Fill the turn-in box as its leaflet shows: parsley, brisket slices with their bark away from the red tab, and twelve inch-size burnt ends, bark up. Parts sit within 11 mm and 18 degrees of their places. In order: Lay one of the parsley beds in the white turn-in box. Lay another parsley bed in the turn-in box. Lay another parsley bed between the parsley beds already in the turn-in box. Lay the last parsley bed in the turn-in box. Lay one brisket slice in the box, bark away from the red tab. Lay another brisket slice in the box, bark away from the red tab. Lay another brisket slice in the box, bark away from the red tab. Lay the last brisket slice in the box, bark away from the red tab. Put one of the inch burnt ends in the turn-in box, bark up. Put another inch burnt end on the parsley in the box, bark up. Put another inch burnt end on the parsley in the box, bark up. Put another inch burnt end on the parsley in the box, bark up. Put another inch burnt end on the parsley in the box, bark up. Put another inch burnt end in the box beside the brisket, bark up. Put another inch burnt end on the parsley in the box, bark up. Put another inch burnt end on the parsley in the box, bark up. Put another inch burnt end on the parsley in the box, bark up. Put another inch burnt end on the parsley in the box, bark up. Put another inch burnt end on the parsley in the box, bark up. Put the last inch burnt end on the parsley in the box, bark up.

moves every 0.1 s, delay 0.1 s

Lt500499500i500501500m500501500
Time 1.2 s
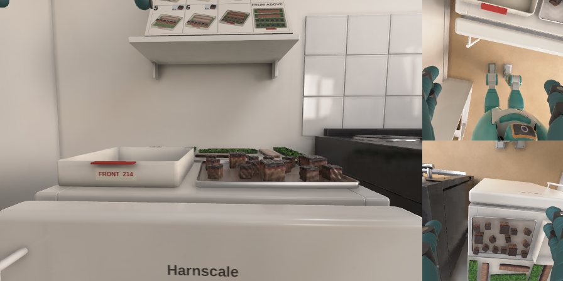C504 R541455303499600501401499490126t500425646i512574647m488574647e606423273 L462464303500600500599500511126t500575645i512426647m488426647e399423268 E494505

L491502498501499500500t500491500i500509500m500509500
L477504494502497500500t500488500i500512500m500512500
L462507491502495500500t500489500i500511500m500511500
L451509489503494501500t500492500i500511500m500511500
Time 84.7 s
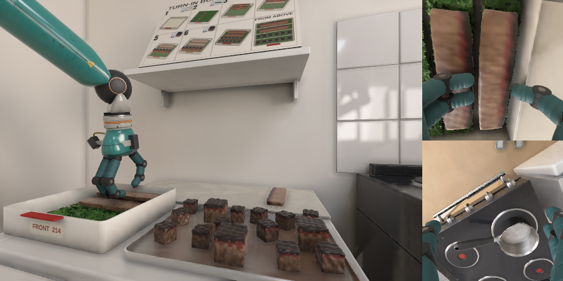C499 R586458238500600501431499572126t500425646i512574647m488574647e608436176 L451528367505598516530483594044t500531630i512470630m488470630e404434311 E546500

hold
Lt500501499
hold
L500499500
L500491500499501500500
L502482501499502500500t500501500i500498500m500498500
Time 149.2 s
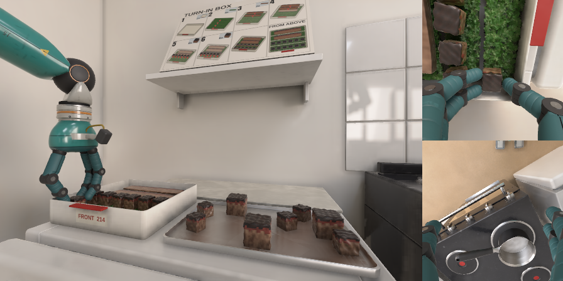C500 R586458238500600501431499572126t500425646i512574647m488574647e608436176 L431526351500600500467500405026t500521645i512479647m488479647e390439296 E546500

hold
Lt500503501
hold
L500499500
L501491499
L503484499t500505500i500497500m500497500
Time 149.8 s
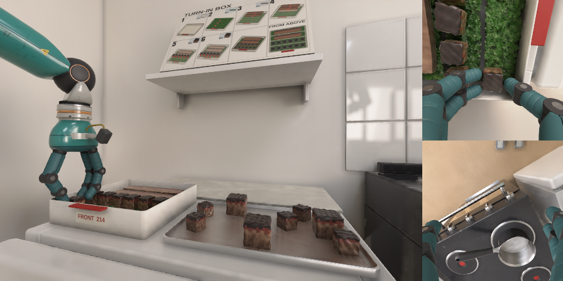C500 R586458238500600501431499572126t500425646i512574647m488574647e608436176 L431525351500600500467500405029t500524646i512478646m488478647e390439296 E546500

L510485498500502500500t500503500
L518491496500503500500t500501500
L531496493499504500500
L543499490499506500500e507508522
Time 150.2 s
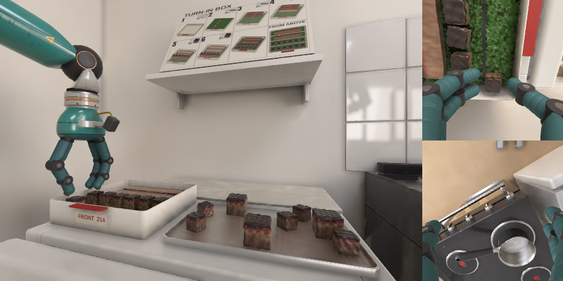C499 R586458238500600501431499572126t500425646i512574647m488574647e608436176 L442520349500600500463500407034t500526646i512476646m488476647e391439298 E546500

L553500487500507500500e511511530
L559500486500508499500
L561501485500509499500
L561501485500508500500
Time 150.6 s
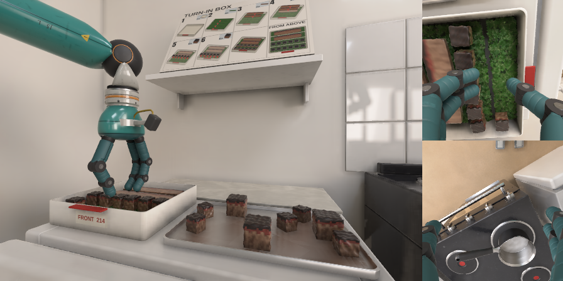C499 R586459238500600501431499572126t500425646i512574647m488574647e608437175 L464521343500600500452500412034t500526646i512476646m488476647e398445314 E546500

L559501485500508500500
L556501486499508499500
L545502489500506499500
L531502492500504500500
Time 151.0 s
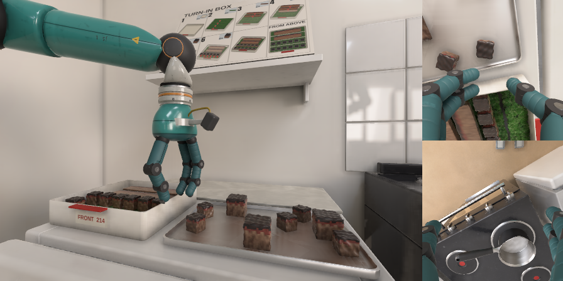C500 R586459238500600501431499572126t500425646i512574647m488574647e608437175 L488521337500600500443500418034t500526646i512476646m488476647e414454331 E546500

L516501496
L505501499500501499500
L500500500
hold
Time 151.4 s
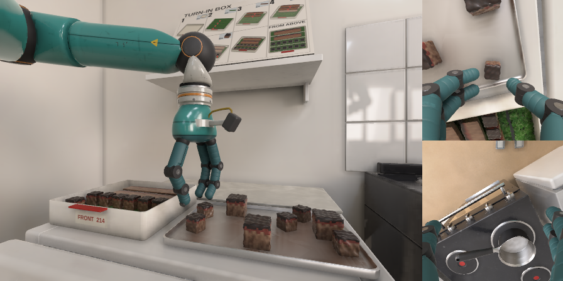C500 R586459238500600501431499572126t500425646i512574647m488574647e608437175 L492521336500600500441500419034t500526646i512476646m488476647e418456333 E546500

L500502500
L500509500
L500517499
L501520499500501500500
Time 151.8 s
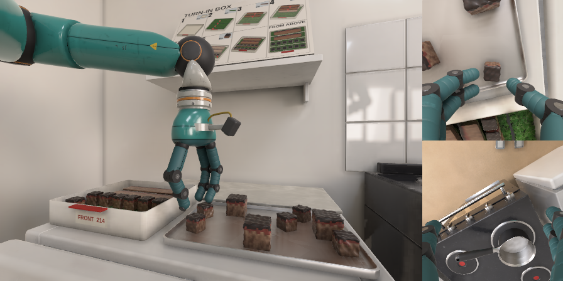C500 R586459238500600501431499572126t500425646i512574647m488574647e608437175 L492525336500600500441500419034t500526646i512476646m488476647e418457334 E546500

L501519500
L500511500
hold
L500500500
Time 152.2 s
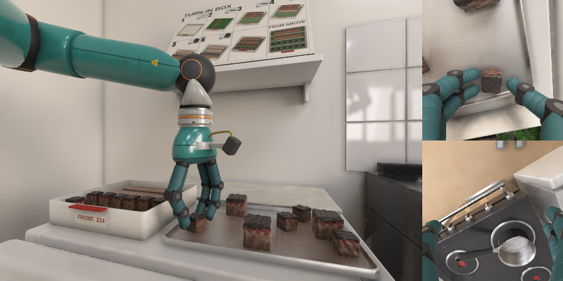C500 R586459238500600501431499572126t500425646i512574647m488574647e608437175 L492530336500600500441500420034t500526646i512476646m488476647e419458334 E546500

Lt500495500i500504500m500505500
Lt500494500i500505500
Lt500494500m500505500
Lt500495500i500505500m500504500
Lt500496499i500502500m500503499
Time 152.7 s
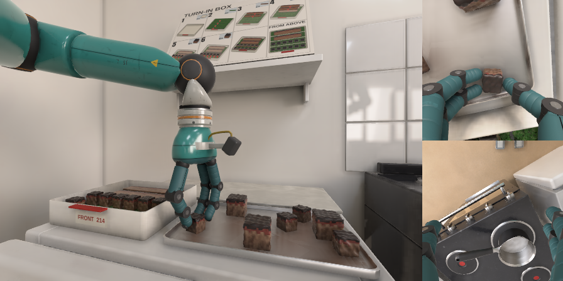C500 R586459238500600501431499572126t500425646i512574647m488574647e608437175 L492530336500600500441500420024t500520646i512480646m488480647e419458334 E546500

Lt500495498i500503499m500504499
Lm500504499
hold
hold
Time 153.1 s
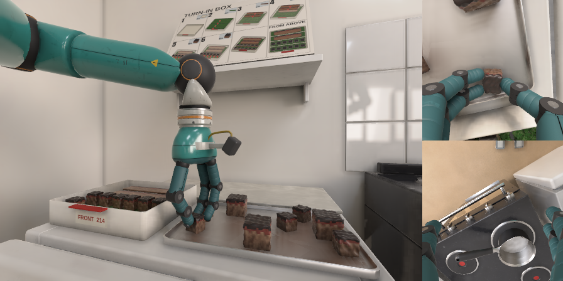C500 R586459238500600501431499572126t500425646i512574647m488574647e608437175 L492530336500600500441500420018t500517645i512482646m488483646e419458334 E546500

L498489500i500502500
L495477501500499500500
L486474504500497500500
L476477506500496500500
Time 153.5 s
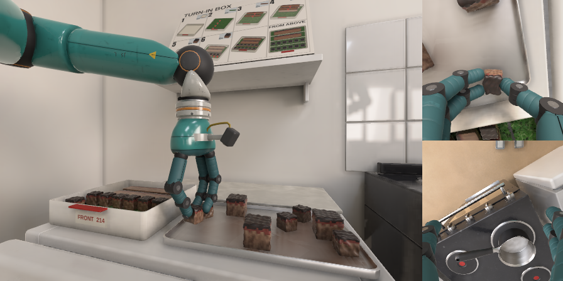C500 R586459238500600501431499572126t500425646i512574647m488574647e608437175 L489523337500600500442500418018t500517645i512482646m488483646e415455332 E546500

L466482508500495500500
L458488510500493501500
L446494512499491501500e465481460
L437498514499490501500e464482454
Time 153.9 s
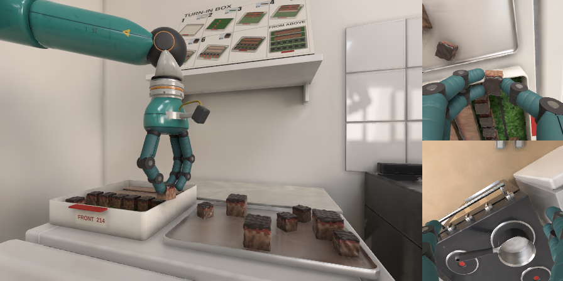C500 R586459238500600501431499572126t500425646i512574647m488574647e608437175 L474517340500600500449500414018t500517645i512482646m488483646e401446317 E546500

L434499515500490500500e469483452
L436499515501490500500e476486456
L448500512500491501500
L463500509500494501500
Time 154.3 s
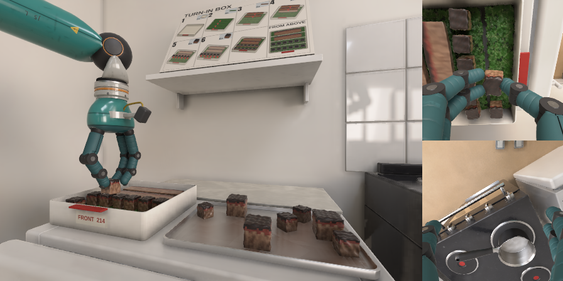C499 R586459238500600501431499572126t500425646i512574647m488574647e608437175 L446517347501600500464500407018t500517645i512482646m488483646e390441299 E546500

L480500505500497501500
hold
hold
hold
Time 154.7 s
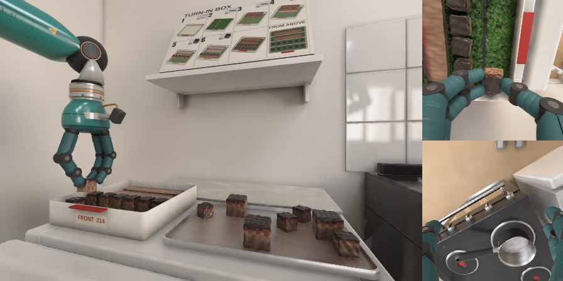C500 R586459238500600501431499572126t500425646i512574647m488574647e608437175 L439517348500600500467500405018t500517645i512482646m488483646e389440297 E546500

hold
L500510500
L500520499
L500523499
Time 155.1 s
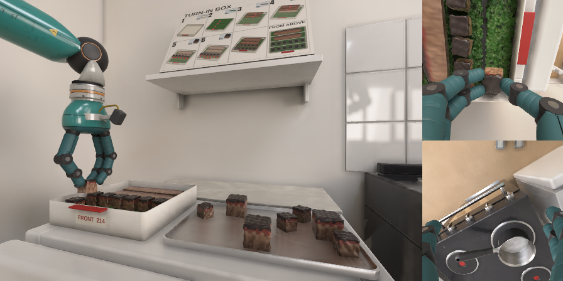C499 R586459238500600501431499572126t500425646i512574647m488574647e608437175 L439520348500600500467499406018t500517645i512482647m488483646e390440298 E546500

L500520499
L500512499t500499500i500501500m500500499
L500504500t500503500i500498500m500497500
Lt500505501i500497500m500495501
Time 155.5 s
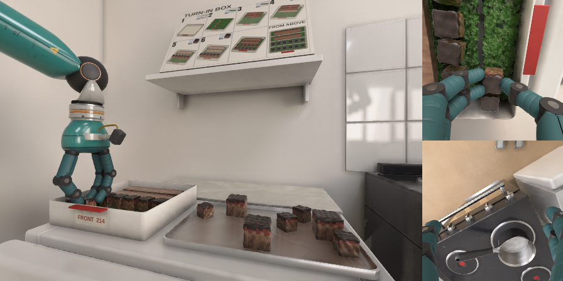C500 R586459238500600501431499572126t500425646i512574647m488574647e608437175 L439527348500600500467499406020t500518645i512481647m488482646e391440300 E546500

Lt500505501i500497500
Li500498500m500497500
Lt500504500m500499500
hold
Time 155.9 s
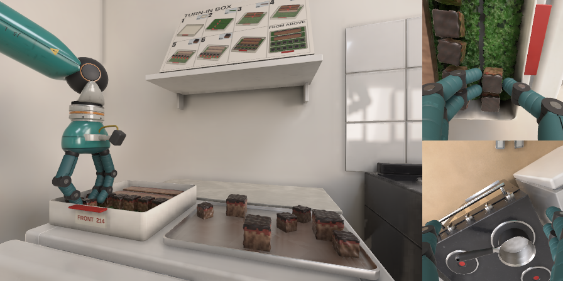C500 R586459238500600501431499572126t500425646i512574647m488574647e608437175 L439527348500600500467500406026t500521645i512478647m488478647e391440300 E546500

Lt500504500
hold
hold
Lt500503501
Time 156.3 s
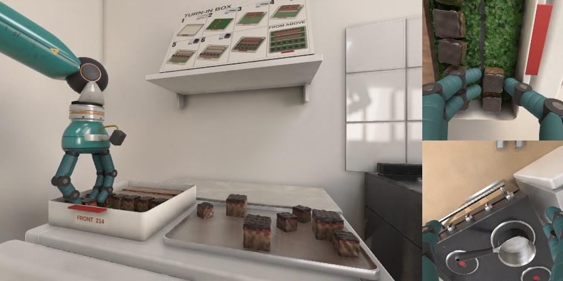C500 R586459238500600501431499572126t500425646i512574647m488574647e608437175 L439527348500600500467500406028t500523645i512478647m488478647e391440300 E546500

hold
hold
hold
L501490499t500502501
L503482499501499499500t500505501i500497500m500497500
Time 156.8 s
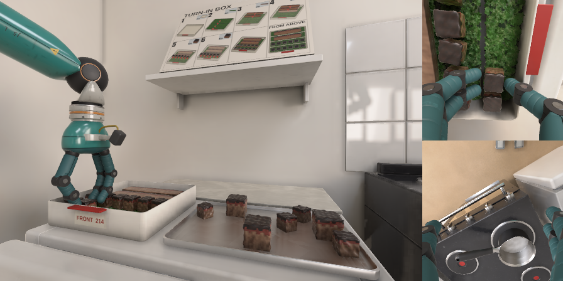C500 R586459238500600501431499572126t500425646i512574647m488574647e608437175 L439525348500600499467499405029t500524646i512478647m488478647e391440299 E546500

L510484499501497499500t500503500
L519491498500496500500t500501500i500498500
L534497497499493500500e509508521
L547500495500490500500e514512532
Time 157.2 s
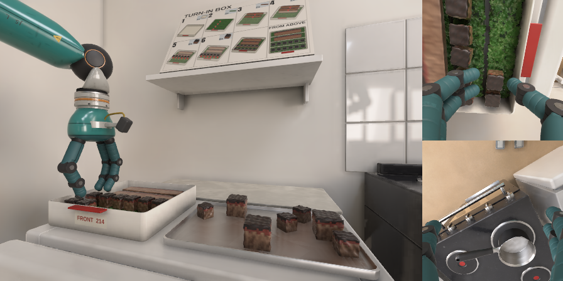C499 R586459238500600501431499572126t500425646i512574647m488574647e608437176 L445520347500600500472500404034t500527646i512476647m488475647e392441303 E546500

L556500493500488500500
L561500493500486500500
L563502492499486500500
L564501493500486499500
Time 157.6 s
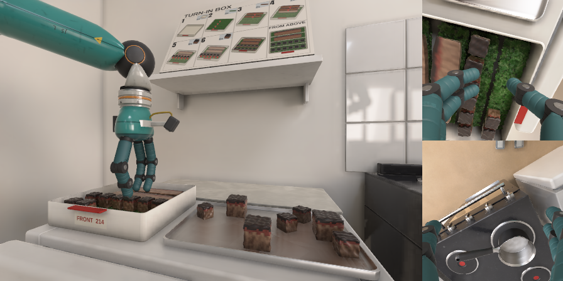C500 R586459238500600501431499572126t500425646i512574647m488574647e608437175 L474521344500600500493500400034t500526646i512476647m488475647e404449322 E546500

L564502493500485499500
L563502492500485500500
L563501492500486500500
L564500492500486499500e560519526
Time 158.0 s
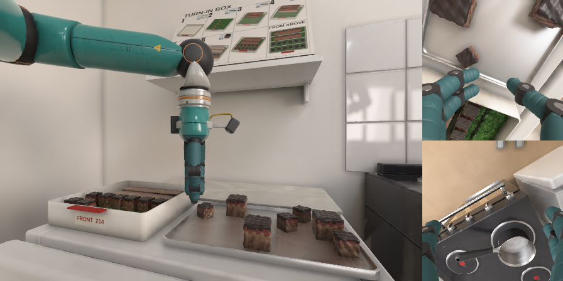C500 R586459238500600501431499572126t500425646i512574647m488574647e608437175 L502521341500600500515500401034t500526646i512476647m488475647e428461339 E546500

L563500492500486500500
L559500493501487500500
L547501494501489499500
L532501496500492499500
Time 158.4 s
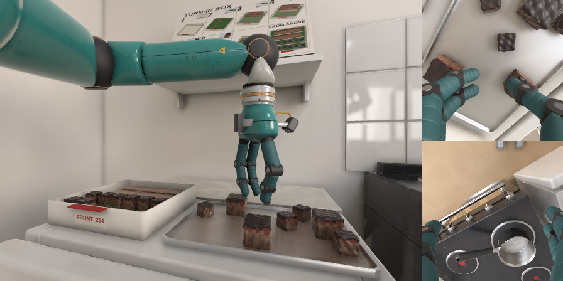C500 R586458238500600501431499572126t500425646i512574647m488574647e608436176 L525521338500600500532500405034t500526646i512476647m488475647e453466344 E546500

L516500498
hold
hold
hold
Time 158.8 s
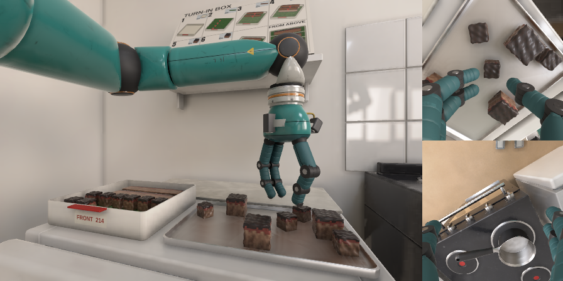C500 R586459238500600501431499572126t500425646i512574647m488574647e608436176 L531521337500600500537500407034t500526646i512476647m488475647e457467344 E546500

L501509501500500500500
L501518501500499500500
L501521500
L501519500
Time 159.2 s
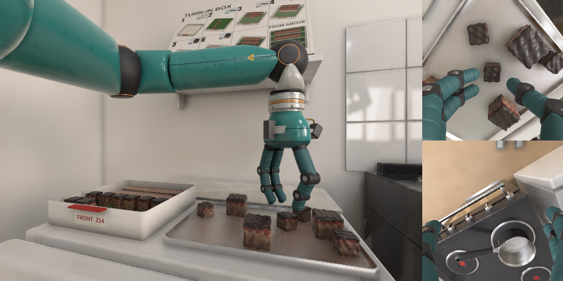C500 R586459238500600501431499572126t500425646i512574647m488574647e608437175 L531526337500600500538500407034t500526646i512476647m488475647e457470344 E546500

L500512500
hold
hold
Lt500494500i500505500m500505500
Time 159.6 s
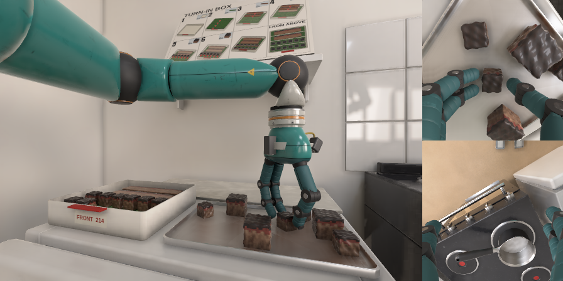C500 R586459238500600501431499572126t500425646i512574647m488574647e608437175 L531530337500600500538500407034t500526646i512476647m488475647e457471344 E546500

Lm500506500
Lt500494500i500506500
Lt500497499i500502499m500502499
Lt500495498i500503499m500503499
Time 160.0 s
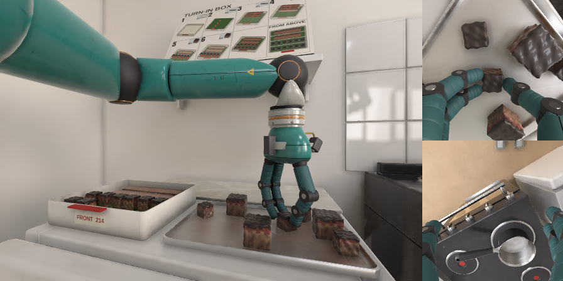C500 R586459238500600501431499572126t500425646i512574647m488574647e608437175 L531530337500600500538500407023t500520646i512481647m488480647e457471344 E546500

Li500503499m500503499
hold
hold
L498491500
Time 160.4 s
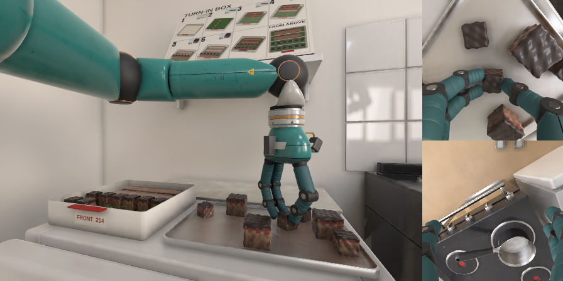C500 R586459238500600501431499572126t500425646i512574647m488574647e608437175 L531530337500600500538500407019t500518645i512482646m488482646e457471344 E546500

L494482501500501500500
L485482502500504500500
L474486502500507500500
L459487504500510500500
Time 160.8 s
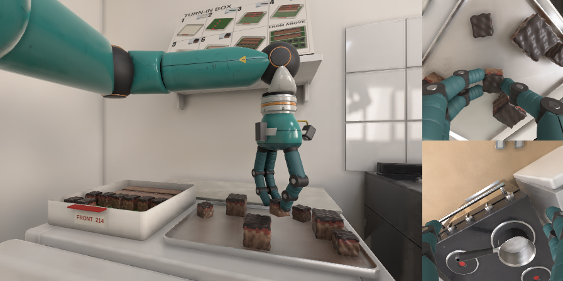C500 R586459238500600501431499572126t500425646i512574647m488574647e608437175 L525523338501600500532500405019t500518645i512483646m488482646e450467344 E546500

L446487505500513500500
L438489506500515500500
L435493506500516501500
L435494506500516501500
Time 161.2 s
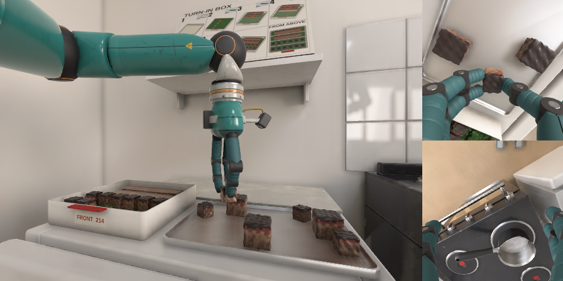C500 R586459238500600501431499572126t500425646i512574647m488574647e608437175 L499519341501600501511501401019t500518645i512483646m488482646e424459337 E546500

L435493506499516501500
L435495506499516501500
L435498507500516500500e455473451
L435499507500516500500e462478450
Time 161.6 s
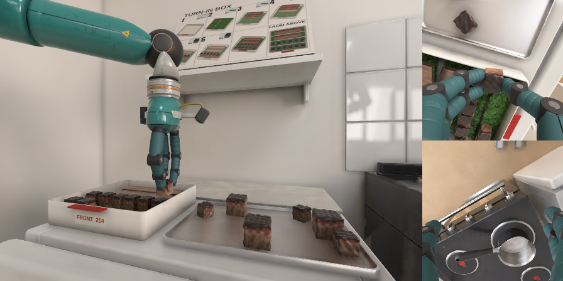C500 R586459238500600501431499572126t500425646i512574647m488574647e608437175 L467517344501600500484500401019t500518645i512483646m488482646e401446317 E546500

L438499506500515500500e470483452
L450500505500512501500
L465500503500509501500
L482500502500505501500
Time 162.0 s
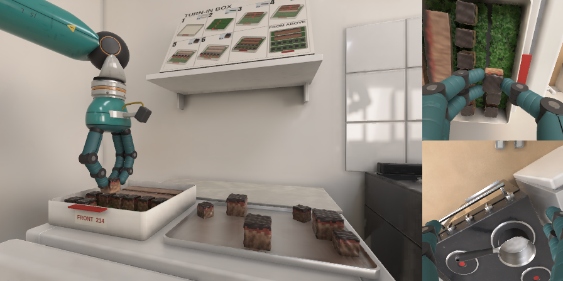C499 R586459238500600501431499572126t500425646i512574647m488574647e608437175 L447517345500600500468500405019t500518645i512483646m488482646e391440301 E546500

L494500501
hold
hold
L501509499
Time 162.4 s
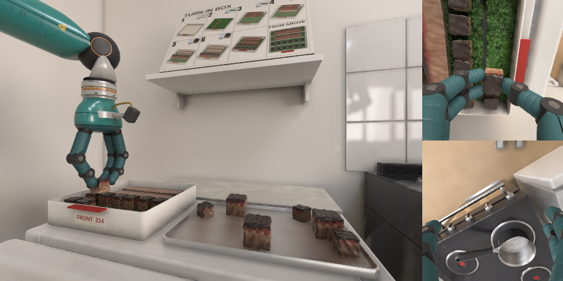C500 R586459238500600501431499572126t500425646i512574647m488574647e608437175 L447517345500600500468500405019t500518645i512483646m488482646e391440300 E546500

L500519499
L499523499
L499520499t500498500
L500512499t500499500i500501500m500501500
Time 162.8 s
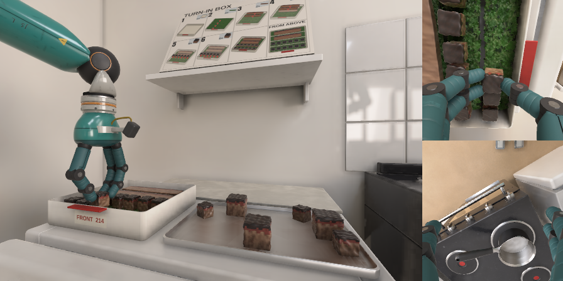C500 R586459238500600501431499572126t500425646i512574647m488574647e608437175 L446525345500600500468500405018t500518645i512483646m488482646e392440302 E546500

Lt500503500i500498500m500498500
Lt500505500i500496500m500497500
Lm500497500
Lt500504500
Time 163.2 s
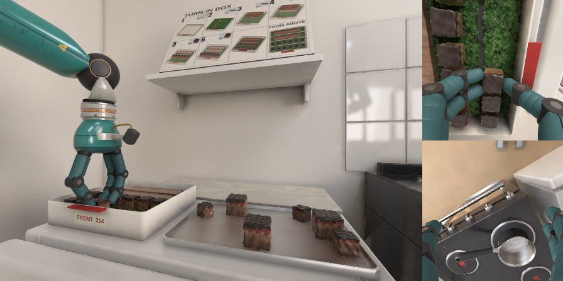C500 R586459238500600501431499572126t500425646i512574647m488574647e608437175 L446526345500600500468500405025t500521645i512479646m488479646e392440302 E546500

Lt500504501
hold
hold
Lt500503501
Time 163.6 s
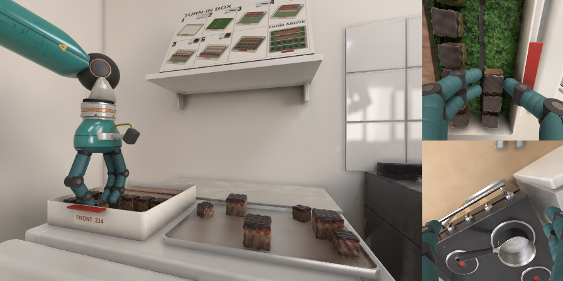C500 R586459238500600501431499572126t500425646i512574647m488574647e608437175 L446526345500600500468500405026t500522645i512479646m488479646e392440302 E546500

L500498499
L501490499500501500500t500503501
L504483500t500506501i500497500m500497500
L512486501500503500500t500504500
L523492501500505500500t500501499
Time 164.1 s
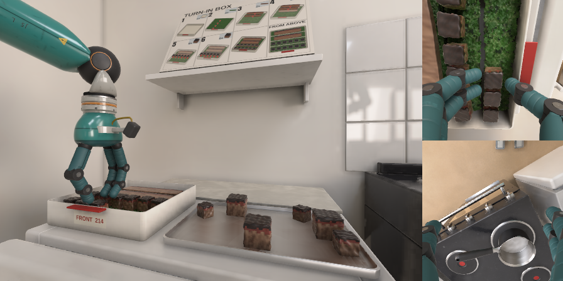C499 R586459238500600501431499572126t500425646i512574647m488574647e608437176 L449521345500600500465500406033t500527646i512477646m488477646e392440302 E546500

L538497502500508500500
L550500502500511500500
L559501501500513500500t500499500
L564500501500514500500
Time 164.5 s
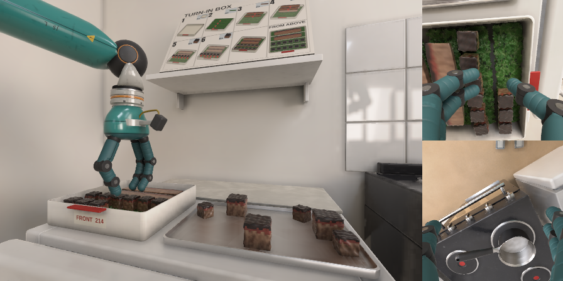C500 R586459238500600501431499572126t500425646i512574647m488574647e608437175 L466520345500600500454500411033t500526645i512476646m488476646e402447319 E546500

L565501502500514500500
L566502502500514499500e553527542
L566502501500514499500e556523535
L565502501500514500500
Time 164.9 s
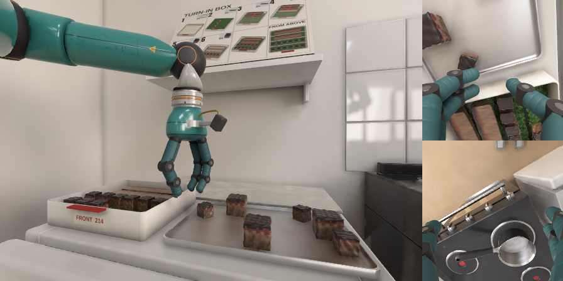C500 R586459238500600501431499572126t500425646i512574647m488574647e608436175 L498521346500600500434500425033t500525645i512476646m488476646e425459337 E546500

L565502501500514500500
L565501501501515499500
L564500501501515499500
L560500501501513500500
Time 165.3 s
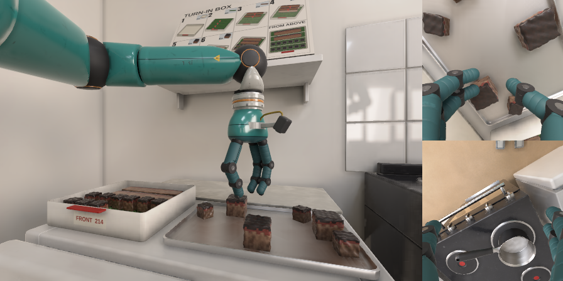C500 R586459238500600501431499572126t500425646i512574647m488574647e608437175 L527521347500600500419499442033t500525645i512476646m488476646e453467344 E546500

L547500501501510500500
L533500501500507499500
L516501501500504499500
hold
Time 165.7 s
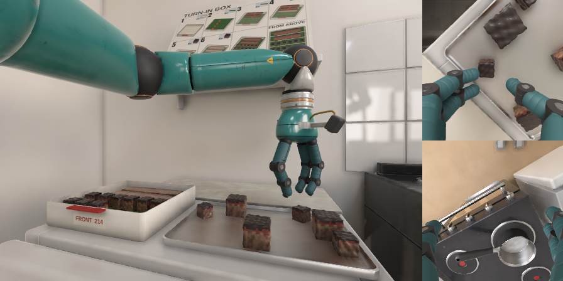C500 R586459238500600501431499572126t500425646i512574647m488574647e608437175 L542522347499600499413499451033t500525645i512476646m488476646e468469343 E546500

hold
hold
L500509500e499500500
L500518500
